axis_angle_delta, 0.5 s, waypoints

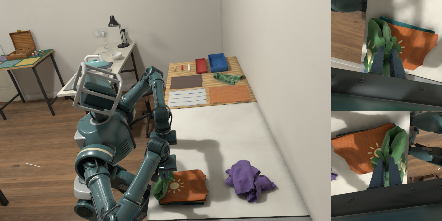R 333 -237 169, -6 26 -96, -100 -5 4, 9. L 329 -114 168, -5 -11 -99, 100 5 -6, 13. Base. Camera 503 -1007 950, -13 85 -51, 99 7 -14

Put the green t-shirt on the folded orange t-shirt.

right position: 6.7 0.1 -5.7; rotation: -0.16 -0.83 -0.53 0.2; gripper: 0.6
left position: 6.6 0.2 -5.8; rotation: -0.37 -0.93 -0.04 0.6; gripper: 0.9
base: 0.0 0.0 0.0
